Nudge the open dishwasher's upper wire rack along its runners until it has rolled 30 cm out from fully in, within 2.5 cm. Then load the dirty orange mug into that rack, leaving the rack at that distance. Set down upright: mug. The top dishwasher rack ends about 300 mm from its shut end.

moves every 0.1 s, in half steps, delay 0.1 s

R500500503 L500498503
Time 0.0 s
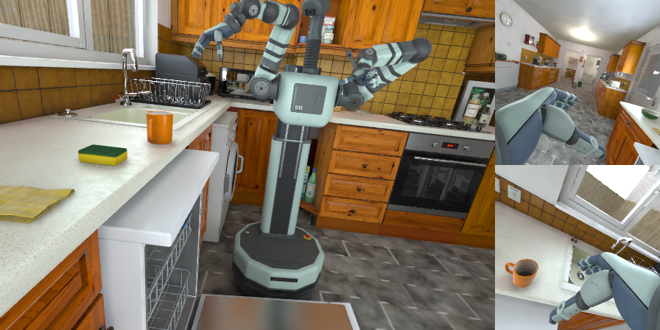C518 R466489492483594471409496541080t513490603i518589604m503590605r489590602e535443557 L582497472425536445449520584081t513510603i518411604m503411605r489410602e662462539

R500502497499498498500t500503501i500497501m500496500r500496500
R503508490498498497500t500507501i500493501m500493500r500493500
R505518476496494491500t500510501i500490501m500490500r500490500
R508532460491490484500t500511500i500489500m500489500r500489500
R510544443487488479500t500511500i500490500m500489500r500489500
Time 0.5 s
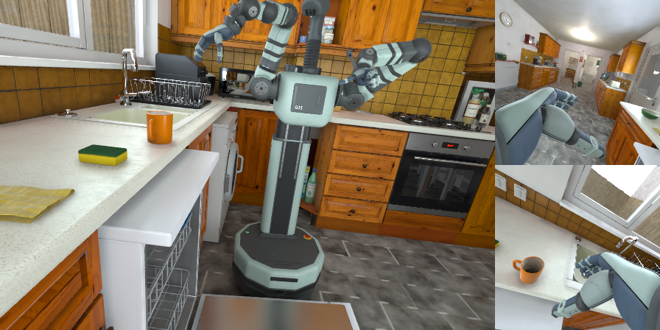C518 R467493486490594467407503537067t513499605i518579606m503580605r490580602e530442556 L582497472425536445449520584081t513510603i518411604m503411605r489410602e662462539

R512556429487484475500t500506500i500498500m500498500r500495500
R515562419485482473500t501522499i500488500m500493500r500496500
R517564418483482473500t500502500i500498500m500498500
R519564421483482473500t500509500i500496500m500496500
R523568426484482475500t500493500i500503500r500499500
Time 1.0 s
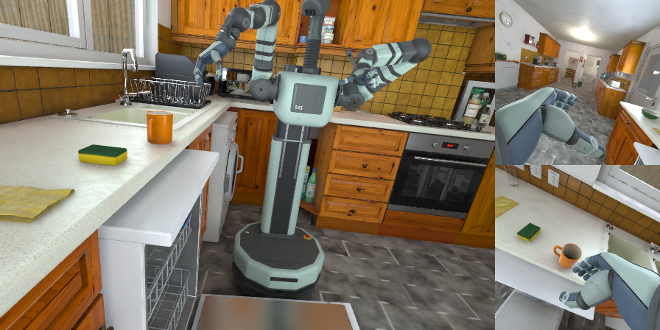C518 R472509465519588456407530520045t513513605i518570606m503572605r490573602e511444548 L582497472425536445449520584081t513510603i518411604m503411605r489410602e662462539

R527570428483482477500t500495500
R531574430483482480500t500494500
R534576435483484483500
R536580441482484486500
R540580446482484489500
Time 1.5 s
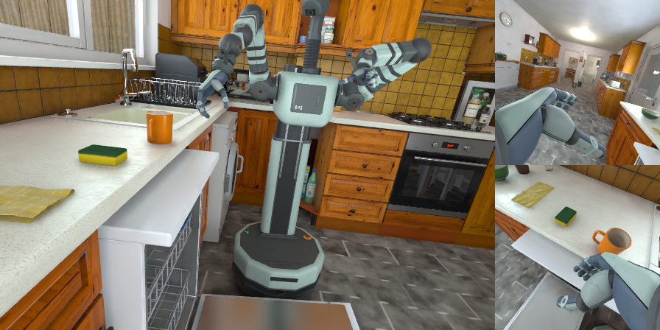C518 R482529445541575448412547499051t513508605i518571606m503571605r490572602e497453536 L581497472425536445449520584081t513510603i518411604m503411605r489410602e662462539

R543582451481486491500
R547584456484488495500
R550586461483488497500e506552444
R551586465483490500500e513554443
R553588471483490500500e519560444
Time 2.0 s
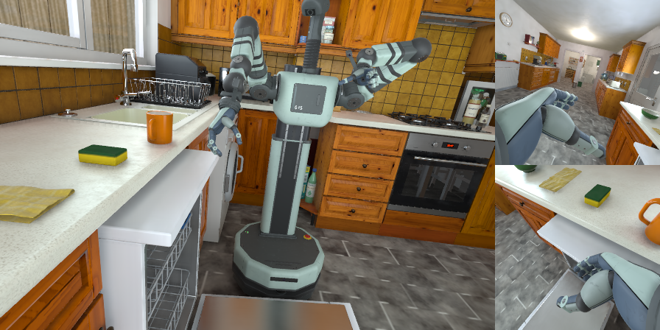C518 R494552433550565443415550481051t513508605i518571606m503571605r490572602e496466521 L581497472425536445449520584081t513510603i518411604m503411605r489410602e662462540

R553588474482490503500e523564446
R552590477484492505500
R547592483485494506500
R538600492484496509500
R524600502487500512500
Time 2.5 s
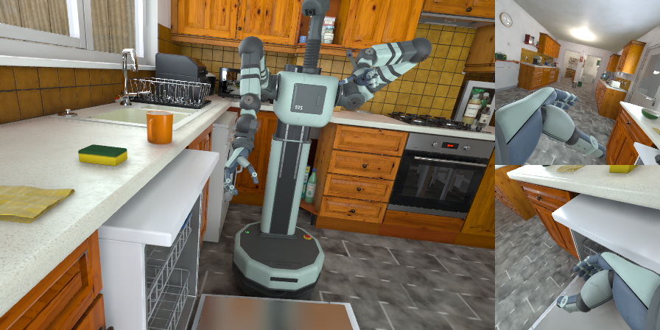C518 R507578426551558437415542469051t513508605i518571606m503571605r490572602e503485508 L582497472425536445449520584081t513510603i518411604m503411605r489410602e662462540

R507602517489504515500
R490596530493506518500
R471590541497510520500
R455578550498514521500
R445570557501516522500
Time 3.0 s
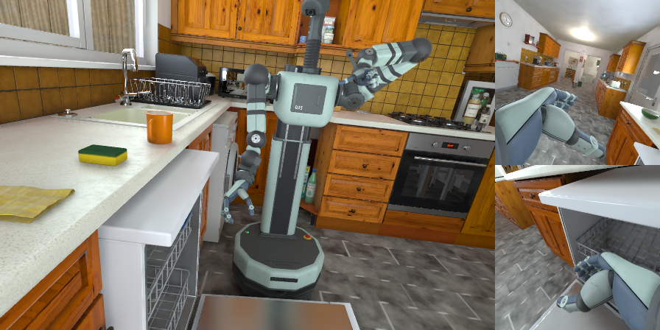C518 R503604434537562431407525473051t513508605i518571606m503571605r490572602e508505502 L582497472425536445449520584081t513510603i518411604m503411605r489410602e662462540

R438560561503518520500
R432552562504518519500
R430546564505518521500e497548502
R428542565505520521500e498550504
R428536565507520520500 L500500503
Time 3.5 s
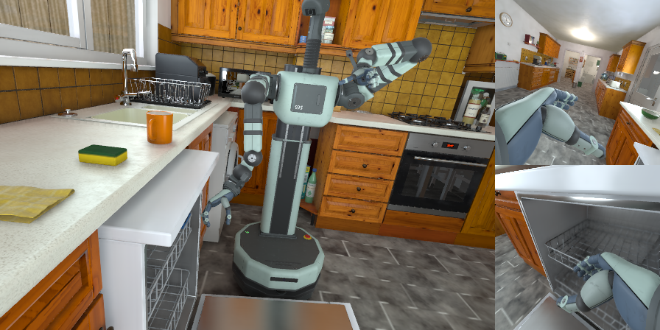C518 R484618451512570429401507490051t513508605i518571606m503571605r490572602e507519503 L582497472425536445449520584081t513510603i518411604m503411605r489410602e662462539

R425534567507520520500
R424532566506520518500
R424532566506520518500
R432530560506518518500
R442524550506516515500
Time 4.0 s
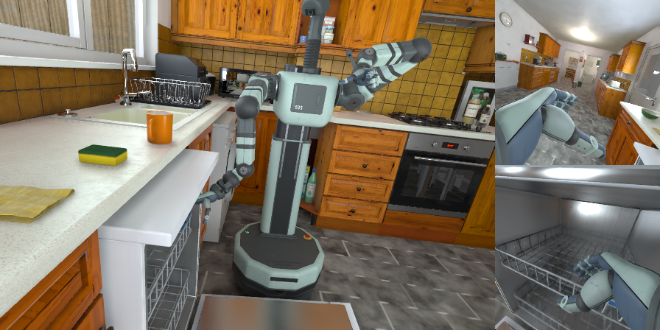C518 R463628468488574434401490508051t513508605i518571606m503571605r490572602e502532506 L581497472425536445449520584081t513510603i518411604m503411605r489410602e662462539

R460516537503512510500
R473510525502508506500
R485506513501504504500
hold
hold
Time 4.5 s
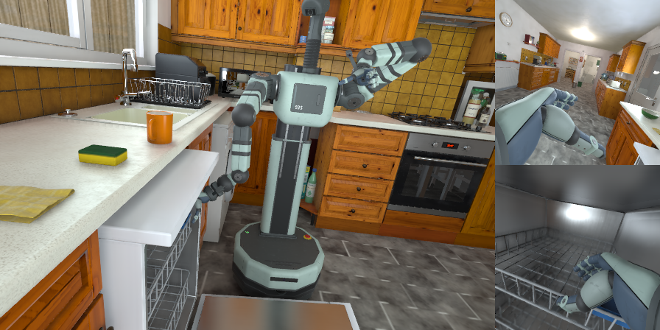C518 R456631474479574436402484514051t513508605i518571606m503571605r490572602e500538508 L581497472425536445449520584081t513510603i518411604m503411605r489410602e662462539

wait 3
R503496500
hold
hold
Ri500501500
R499504498t500503500i500497500m500496500r500496500
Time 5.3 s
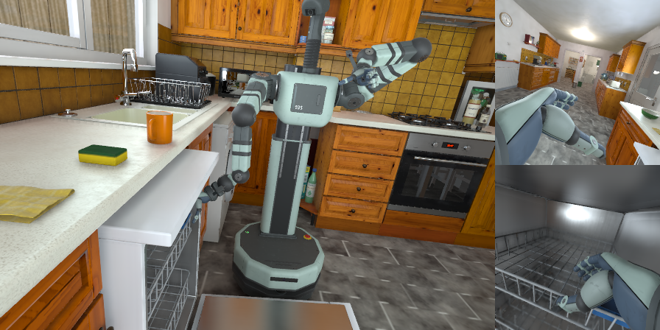C518 R456631474479574436402484514051t513508605i518571606m503571605r490572602e501537508 L581497472425536445449520584081t513510603i518411604m503411605r489410602e662462539

R500514493t500507500i500494500m500493500r500493500
R498524484t500510500i500490500m500490500r500490500
R496532478t500511500i500489500m500489500r500489500
R494536475t500511500i500489500m500489500r500489500
R494538475t500504500i500494500m500495500r500495500
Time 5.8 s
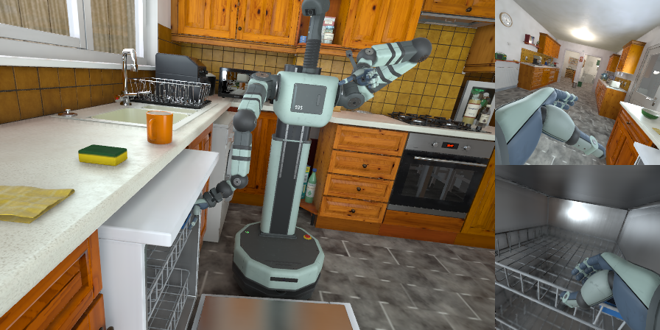C518 R455638468479574436402484514027t513519605i518559606m503558606r490559602e502545511 L581497472425536445449520584081t513510603i518411604m503411605r489410602e662462539

R495538474t500504500i500495500m500496500r500496500
R499536476t500504499i500496499m500498499
R516528481500496497500t501513496i500491497m500496498
R535518487500494497500t500502500i500499500m500499500
R553506491498492497500m500501501
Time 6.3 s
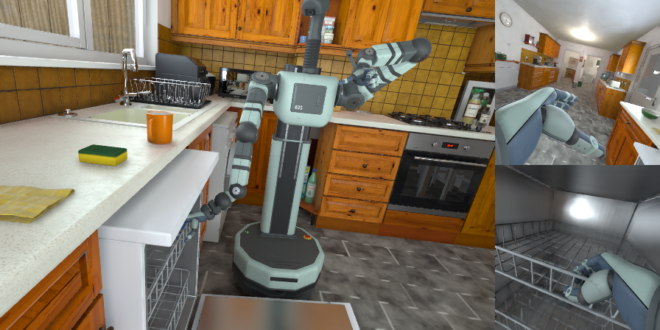C518 R458646462481575436402485512011t513529603i518552605m503553604r490555602e506557518 L581497472425536445449520584081t513510603i518411604m503411605r489410602e662462539

R571500495499490496500i500502501
R579496496499488496500i500501500
R586496496498486494500
R586496496498486494500t500499500
R586496496498486494500
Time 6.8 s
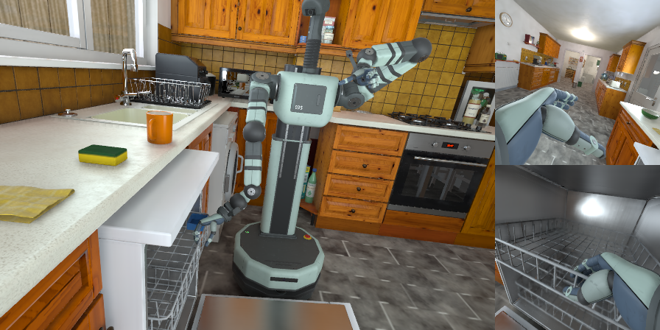C518 R479646461492575434401490501018t513525605i518556606m503555606r490555602e514553514 L582497472425536445449520584081t513510603i518411604m503411605r489410602e662462539

R585498497499486496500e545494497
R585498497499486496500
R586498496498488494500
R586498496498488494500i500498500
R585498497498486494500
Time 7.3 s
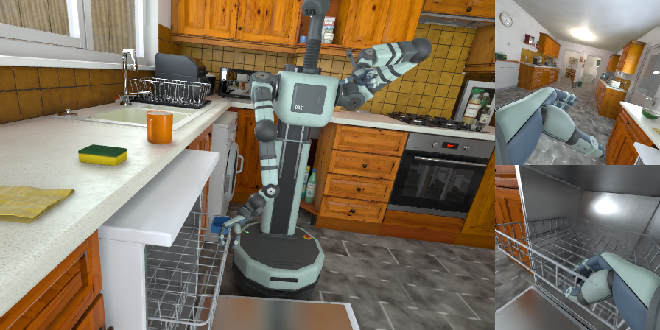C518 R503646460504574433401495489018t513524605i518556606m503555606r490555602e525551514 L582497472425536445449520584081t513510603i518411604m503411605r489410602e662462539

R585498497498486494500i500497499
R582498497499488496500
R575498497499488496500
R560498498499490496500
R546498499498492497500
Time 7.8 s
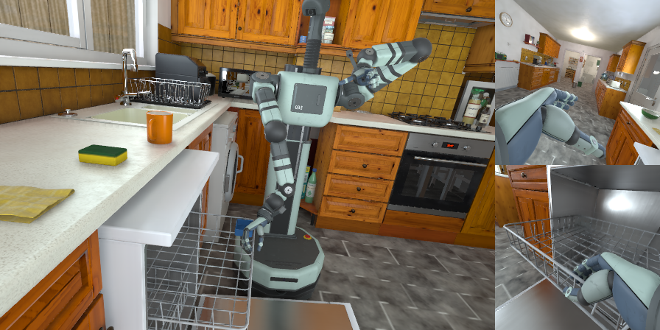C518 R524646458514573433403499478017t513524605i518553605m503555606r490555602e534551516 L582497472425536445449520584081t513510603i518411604m503411605r489410602e662462539

R533500501i500501501
R520500500499496498500
R510498500
hold
hold
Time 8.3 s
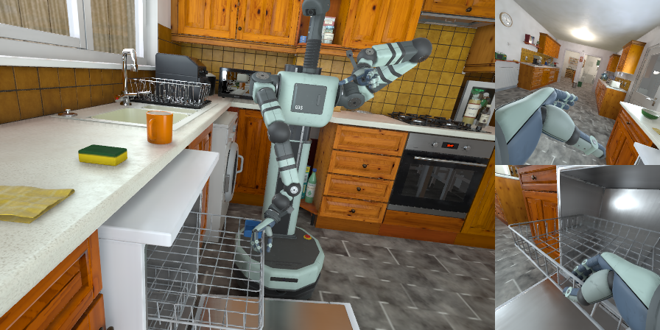C518 R529646458517572433403500475018t513524605i518554606m503555606r490555602e536552517 L582497472425536445449520584081t513510603i518411604m503411605r489410602e662462539

hold
hold
hold
R497498502
R495498504
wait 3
Rt500498500i500503500
Rt500486502i500518500m500509501r500504500
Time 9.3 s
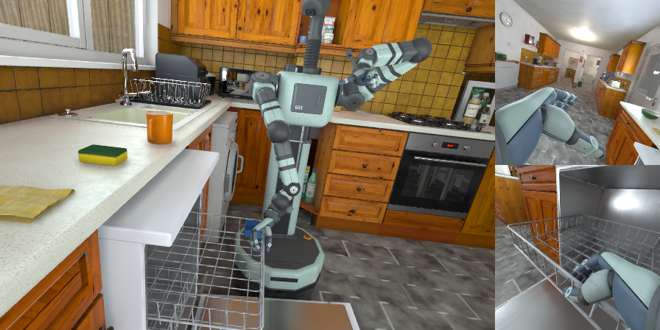C518 R529646458517572433403500475018t513524605i518554606m503555606r490555602e536552516 L582497472425536445449520584081t513510603i518411604m503411605r489410602e662462539

Rt499466498i500535496m500526499r499519501
Rt499455491i500547487m500546491r499537496
Rt499459485m500542487r500545489
Rt499473485i500524487m500532486r501538485
Rt501487490
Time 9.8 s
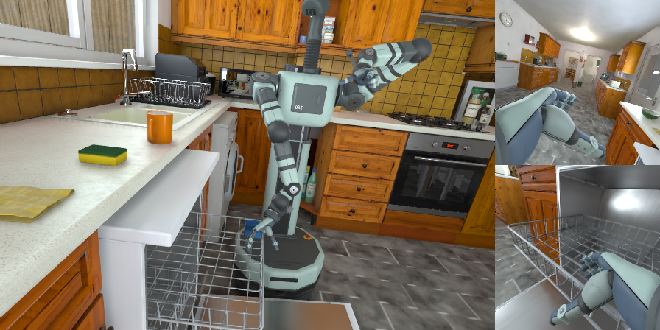C518 R529646458517572433403500475080t512478597i518602595m503600598r489595597e536552516 L582497472425536445449520584081t513510603i518411604m503411605r489410602e662462539

Rt501494494m500507495r500510493
hold
R498494501t500501501i500499501m500499501r500499500
R497486500t500501501m500499501r500499501
R494468499i500499501
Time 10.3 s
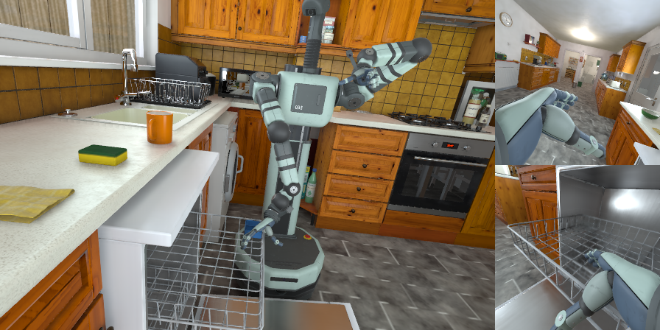C518 R529645458517572433403500475080t512470590i518609591m503610592r489610588e535550515 L582497472425536445449520584081t513510603i518411604m503411605r489410602e662462539

R489448498500502500500
R483428497e492426462
R478410497500502500500e488410459
R471400494e480402463
R468398494500502500500
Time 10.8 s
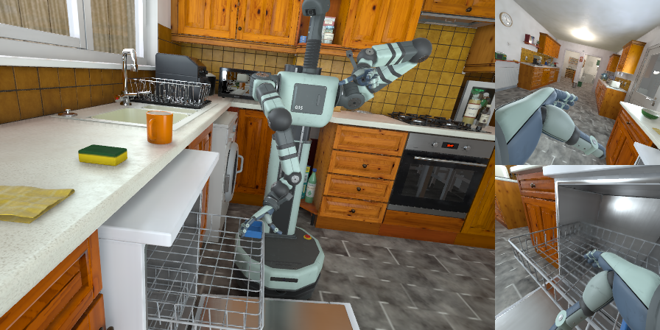C518 R525627457517572433403500476080t513470590i518609591m503609592r489610589e532530506 L582497472425536445449520584081t513510603i518411604m503411605r489410602e662462540

R465400493500502500500
R465400493500502500500
R465400493
R464398492500502500500
R465398493
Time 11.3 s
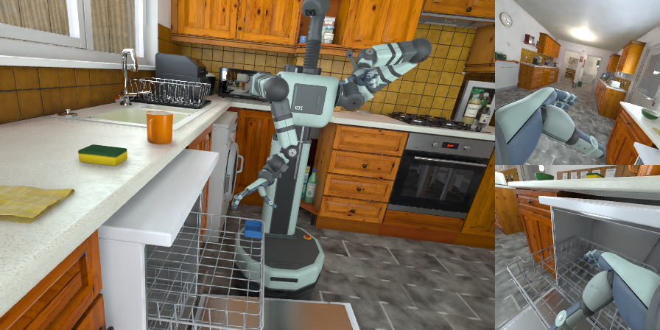C518 R516600455516572433403500477080t513470590i518609591m503609592r489610589e523503503 L582497472425536445449520584081t513510603i518411604m503411605r489410602e662462540

R465398493500502500500
R465400493
R465400493500504500500
R460400497500506500500
R457404499500506500500
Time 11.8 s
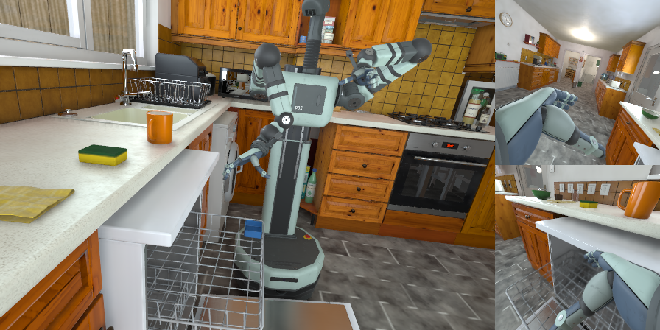C518 R506573453514572432402500480080t513470590i518609591m503609592r489610589e512477511 L582497472425536445449520584081t513510603i518411604m503411605r489410602e662462540

R451406504498508501500
R448408506497510500500
R444412511500514500500
R437418516500516500500
R431422521500518500500
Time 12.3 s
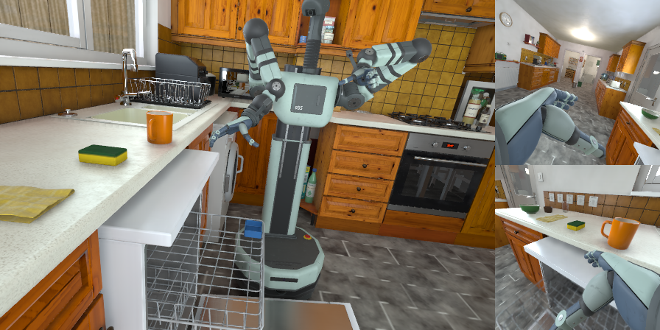C518 R492549454507572431401500490080t513470590i518609591m503609592r489610589e500460525 L581497472425536445449520584081t513510603i518411604m503411605r489410602e662462540

R427428526500522500500
R424436531500526500500
R420442536498528501500
R417450539498530501500
R415460543500532500500
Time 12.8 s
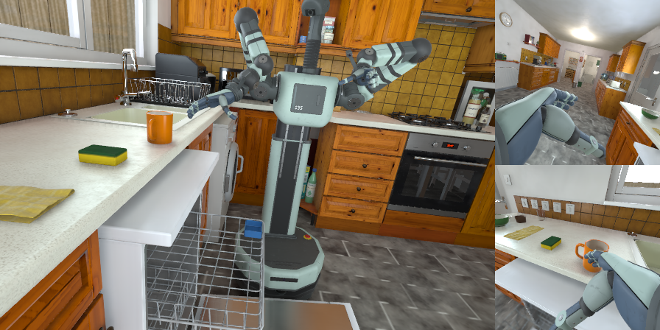C518 R471531462492571431401500512080t513470590i518609591m503609592r489610589e492453539 L581497472425536445449520584081t513510603i518411604m503411605r489410602e662462539

R413470547500534500500
R412476549498534501500
R420482546500532503500
R435486540501528502500
R452490530500522500500
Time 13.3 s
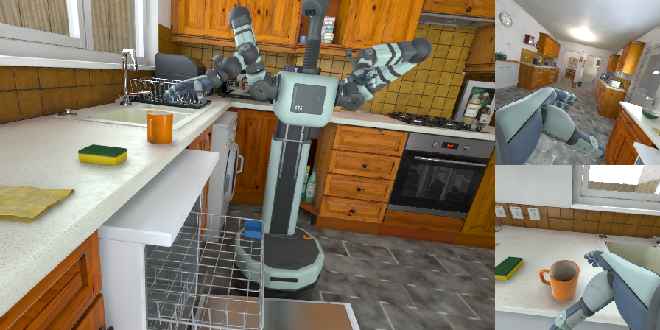C518 R447525474472571436409500541080t513470590i518609591m503609592r489610589e487452544 L581497472425536445449520584081t513510603i518411604m503411605r489410602e662462539

R468494521500514500500
R484496512
R495498506500502500500
hold
hold
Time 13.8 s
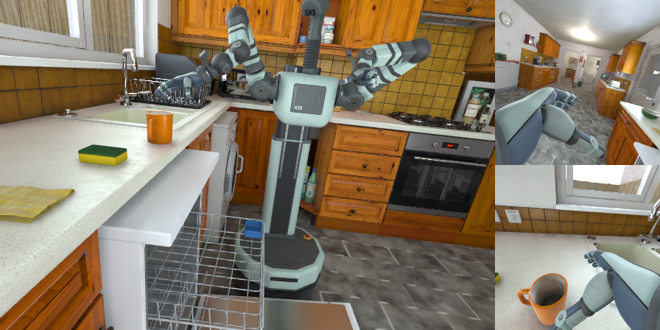C518 R441524478466572439413500549080t513470590i518609591m503609592r489610589e486452545 L581497472425536445449520584081t513510603i518411604m503411605r489410602e662462539

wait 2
R504498502
hold
R504498502
R502498503
hold
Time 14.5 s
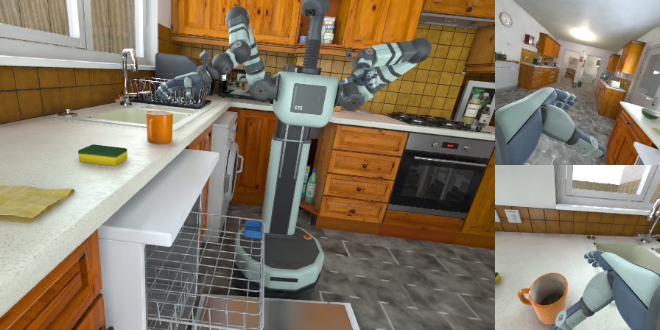C518 R442524478466572439413500549080t513470590i518609591m503609592r489610589e486452544 L581497472425536445449520584081t513510603i518411604m503411605r489410602e662462540

hold
R500502500t500503503i500495504m500496503r500496503
R498508497t500506505i500492506m500493505r500493506
R495516489t500509507i500493505m500490507r500490507
R490524483t500510507i500493505m500495504r500495504
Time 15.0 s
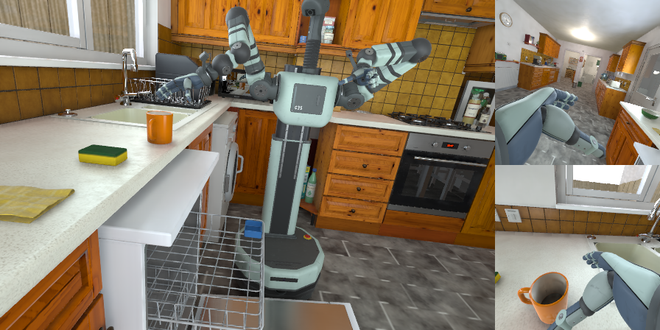C518 R441526477466572439413500549080t512475595i518602596m503603597r489603594e486454542 L581497472425536445449520584081t513510603i518411604m503411605r489410602e662462539

R488532477i500494504m500496504r500494504
R485538473t500502502i500499501m500501500
R484542472t500502500i500493503m500495502
R485542473t500495496i500499500m500497501
R489534478t500498499i500499501m500497502
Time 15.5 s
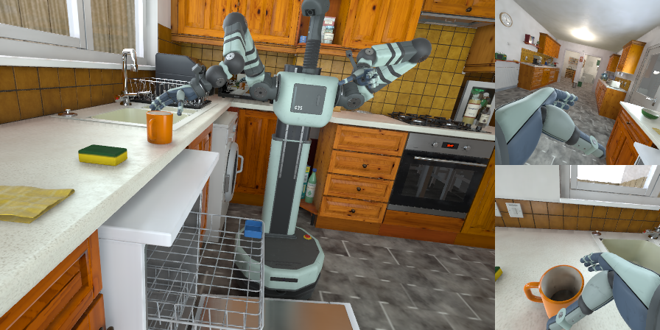C518 R437536469466572439413500549080t513481599i518595600m503598600r490598598e484461533 L581497472425536445449520584081t513510603i518411604m503411605r489410602e662462540

R493526483t500504502i500499500m500499500
R495516489t501518507i500490504m500496501
R495508494t500500499i500501500m500500501
R499504498t500500499i500501500m500500501
Rt500493497i500506497m500502500
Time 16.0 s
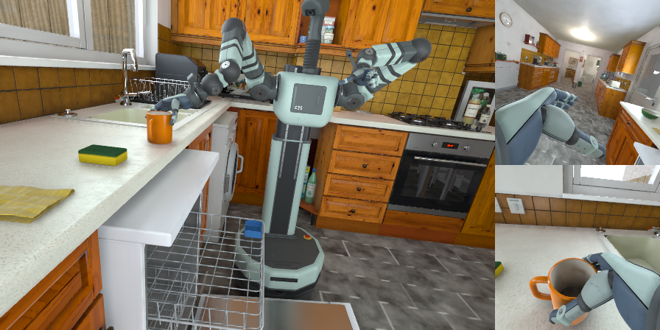C518 R435541466466572439413500549080t513485600i518594601m503597602r490597598e484465529 L581497472425536445449520584081t513510603i518411604m503411605r489410602e662462540

hold
Rt501498500i500502499
Rt500499500i500499501m500498501r500498501
Rt500503502i500495503m500494503r500495503
Rt499507504i500491505m500491504r500491504
Rt499510505i500489505m500489503r500489503
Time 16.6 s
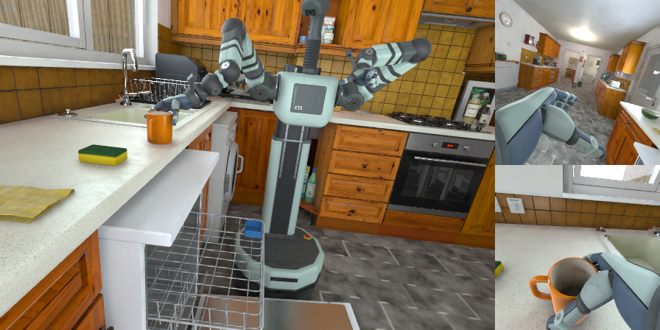C518 R435541466466572439413500549080t513484600i518594602m503594603r490595600e484465529 L581497472425536445449520584081t513510603i518411604m503411605r489410602e662462540

Rt500511503i500499500m500488501r500488502
Rt500501500m500489500r500490500
Rt501501500i500499500m500501500r500497500
Rt501515504i499487504m500499501
Rt502536504i499479505m500494501
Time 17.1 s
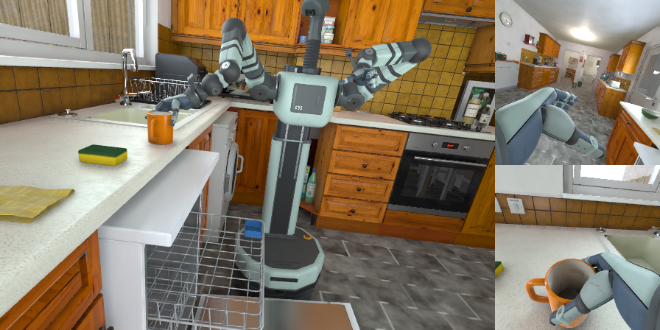C518 R435541466466572439413500549080t512488602i518590604m503582605r490581602e484465529 L581497472425536445449520584081t513510603i518411604m503411605r489410602e662462540

Rt502550500i499473504m500487500
hold
Ri499473504
R500498503t503543498i499474504
R501490502
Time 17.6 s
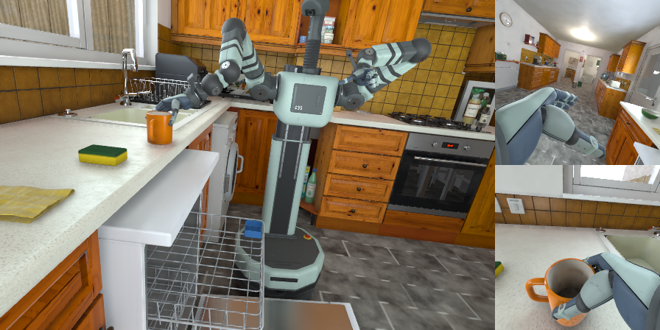C518 R435541466466572439413500549077t511495604i518589604m503580606r490582602e484465529 L581497472425536445449520584081t513510603i518411604m503411605r489410602e662462540

R501480502
R501462502
R502450503
R502454503
R502468503
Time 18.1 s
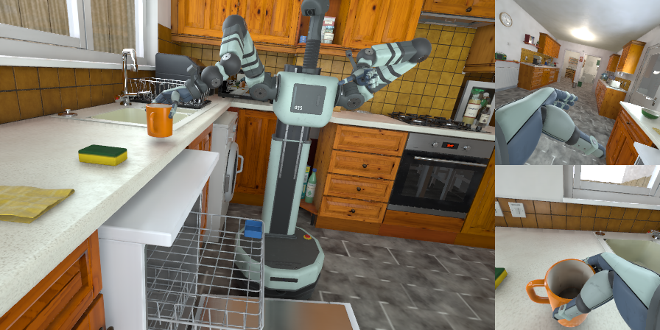C518 R435532466466572439413500549077t510495604i518588605m503580606r490582602e485461533 L581497472425536445449520584081t513510603i518411604m503411605r489410602e662462540

R502484503t506542499
hold
hold
hold
hold
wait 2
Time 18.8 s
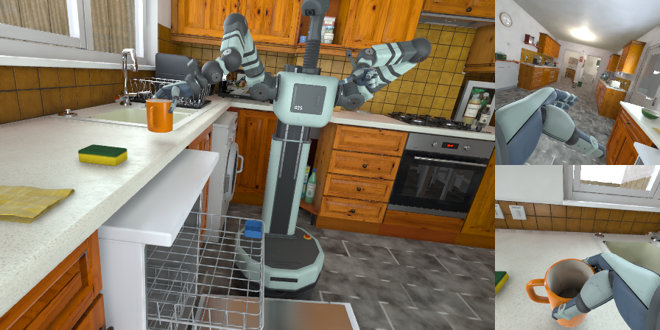C518 R435531466466572439413500549077t511494604i518588605m503580606r490582602e485460533 L581497472425536445449520584081t513510603i518411604m503411605r489410602e662462540

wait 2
R510494503498498501500
R520494500498496501500
R538492494500492500500
R555492490500488500500
R571492485498484501500
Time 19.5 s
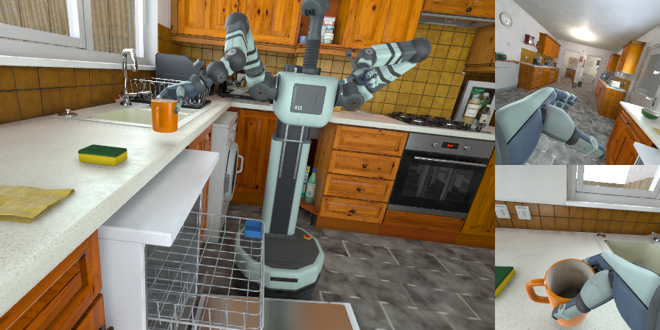C518 R442530464470572437410500544077t511495604i518588605m503580606r490582602e488458534 L581497472425536445449520584081t513510603i518411604m503411605r489410602e662462540

R587490481498478501500
R598490478500476500500
R602490477500476500500e532490494
R603494479499474498500e533492491
R603500479499474498500e537494490
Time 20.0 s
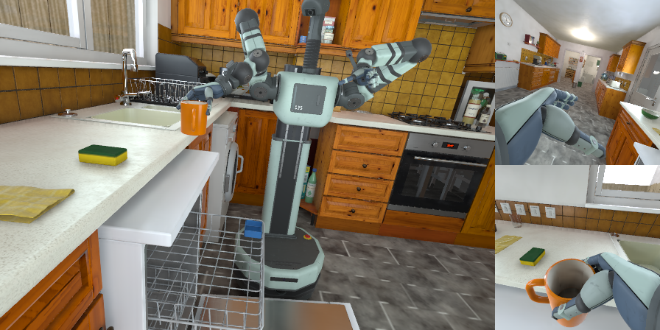C518 R468529457484571431403500523077t511495604i518588605m503580606r490582602e497455533 L581497472425536445449520584081t513510603i518411604m503411605r489410602e662462539

R603506479498472501500
R602516477498472501500
R599528479499474498500
R593542481499474498500
R579560486500474500500
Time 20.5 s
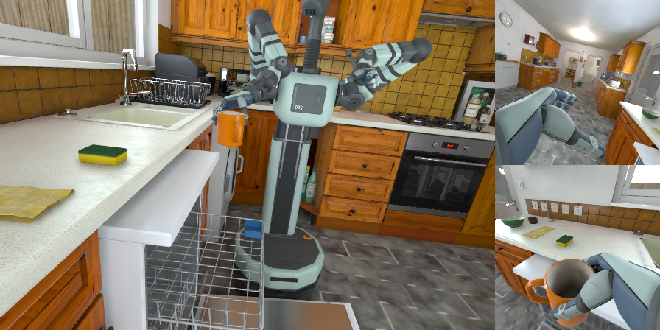C518 R496535451501570429400500498076t511495604i518588605m503580606r490582602e508456527 L582497472425536445449520584081t513510603i518411604m503411605r489410602e662462539

R566574492498476501500
R549588496499480498500
R531598502499484498500
R512604506500488500500
R500606510500492500500
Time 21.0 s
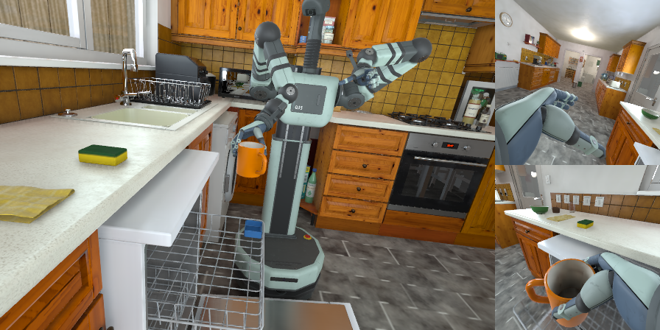C518 R508560449513570430402500481076t512495604i518588605m503580606r490582602e515471514 L582497472425536445449520584081t513510603i518411604m503411605r489410602e662462539

R491604512499494498500
R486604515
R483604515498496501500
R485604513500494500500
R485604513500496500500
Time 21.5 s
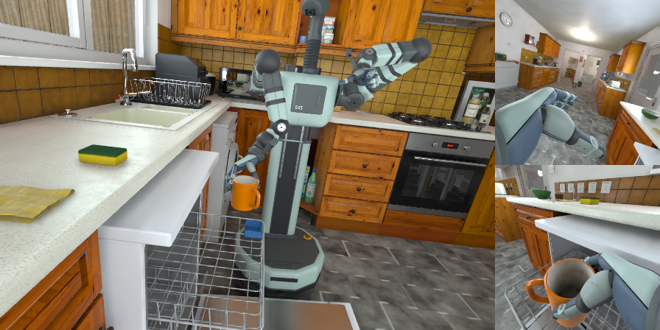C518 R505589452517570431403500476076t512494604i518588605m503580606r490582602e516494504 L582497472425536445449520584081t513510603i518411604m503411605r489410602e662462540

R485604513500498500500
R491604512500496500500
R492604509
R493604508
R495600506
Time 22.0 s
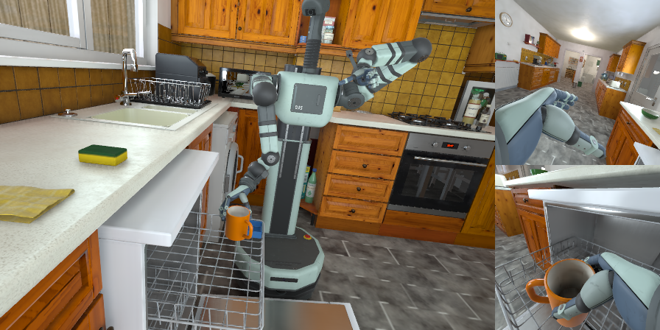C518 R502619454518570431403500474076t512495604i518588605m503580606r490582602e517521502 L582497472425536445449520584081t513510603i518411604m503411605r489410602e662462540

R499588506500498500500
R501574504
R500556503
R500544503
R500530503499500498500
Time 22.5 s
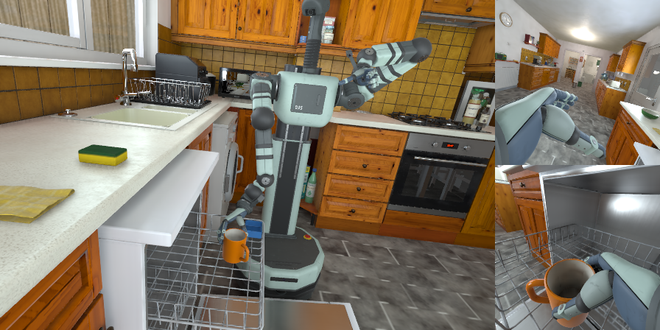C518 R502638454519570431404500473076t512495604i518587605m503580606r490582602e518541508 L582497472425536445449520584081t513510603i518411604m503411605r489410602e662462540

R500518503
R501506502
R501500502
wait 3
Rt505541499m500489500
R497498500
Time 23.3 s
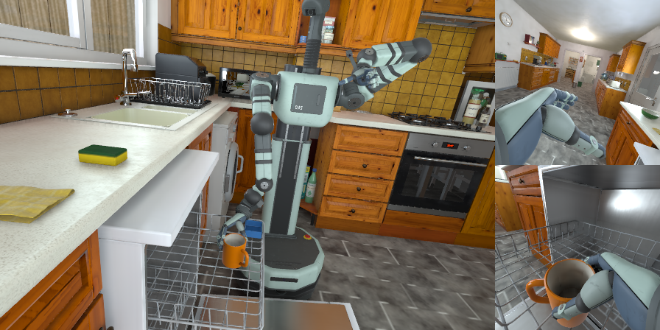C518 R502641454519570431404500473076t512495604i518587605m503579606r490582602e518544509 L582497472425536445449520584081t513510603i518411604m503411605r489410602e662462539

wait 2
R500496503
hold
R500498503t502531501i499481503m501492500
R500506503t501510502i500494502m500497500
R500512503t500499500i500501500m500501500
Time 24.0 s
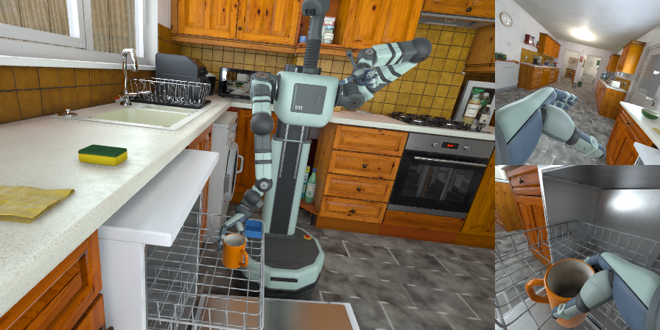C518 R502642454519570431404500473077t512494604i517588605m503579606r490582602e518545509 L582497472425536445449520584081t513510603i518411604m503411605r489410602e662462539

R500512500r500501500
R501508502t501501501i500501500m500501500r500502500
R501504502t501501501m500501500
Rt501500500i500502499m500503500r500504500
Rt501497499i500505496m500510499r500508499
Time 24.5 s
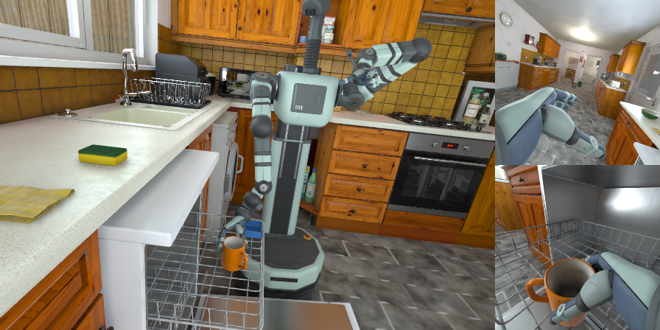C518 R502644454519570431404500473080t512489603i518591604m503582606r490584602e518547511 L582497472425536445449520584081t513510603i518411604m503411605r489410602e662462539

R500500503t501493497i500510493m500515496r500511497
R498494507t501490495i500512492m500515494r500512495
R497484512t501490494i500511493m501512493r500510495
R494474519t499494495i500505496r500508495
R492468523i500501499e501468484
